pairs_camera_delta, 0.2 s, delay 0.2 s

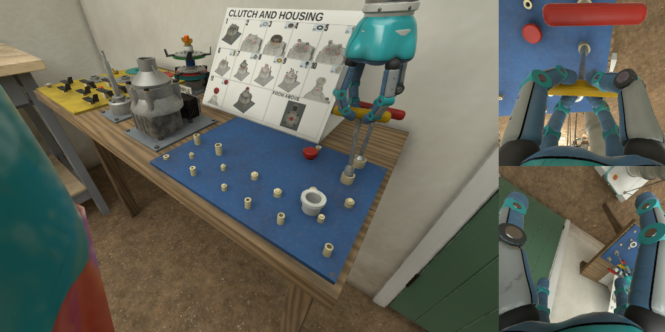R 394 -134 -179, 0 79 61, -68 -45 58, 126, tips 0 -73 123, 72 0 123, 0 72 123, -72 0 123. L 177 -84 342, 5 81 58, 99 -10 6, 18, tips 0 15 122, 16 0 122, 0 -17 122, -16 0 122. Base. Head 47 37. Camera 1087, 0 -79 -61

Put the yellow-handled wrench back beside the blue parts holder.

R: position x=+0 y=+0 z=+0 | L: position x=+9 y=+7 z=-4 rotation rx=+2.3 ry=-1.5 rz=+2.0 grip=-15 thumb thumb_x=-2 thumb_y=-17 thumb_z=-11 index index_x=-17 index_y=+6 index_z=-10 middle middle_x=-8 middle_y=+20 middle_z=-12 ring ring_x=+24 ring_y=+5 ring_z=-15 | base forward=+0 left=+0 turn_left=+0.0 | head pan=-0.1 tilt=+0.0
